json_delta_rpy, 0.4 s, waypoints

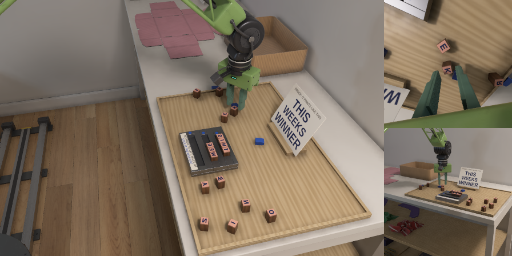R 992 125 38, 0 0 -100, -65 76 -1, 30. Camera 725 -653 651, 13 75 -65, 98 -17 -1

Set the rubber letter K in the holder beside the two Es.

{"arm": {"position": {"x": -0.5, "y": -1.0, "z": -15.5}, "rotation": {"roll": 0.1, "pitch": 0.5, "yaw": 0.0}, "grip": 0.11}}
